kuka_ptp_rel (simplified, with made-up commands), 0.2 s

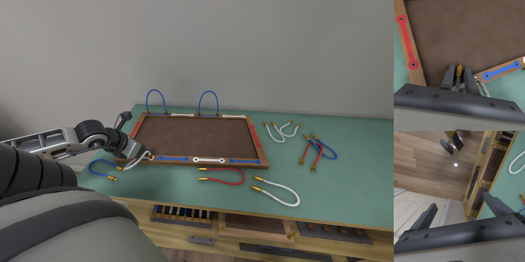R joints -3 135 6 132 -53 63 -109, 300 -290 1054, 0 0 -100, 56 83 0, 110. L joints 110 127 -132 134 -130 47 22, 298 425 879, 58 3 -81, 4 -100 -1, 24. Torso joints 419. Base. Head 35 41. Camera 109 49 1300, 61 44 -66, 58 -81 0

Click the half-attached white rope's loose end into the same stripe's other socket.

L: PTP_REL {A1 0.18, A2 -0.05, A3 -0.73, A4 -0.48, A5 -0.10, A6 -0.72, A7 -0.01}
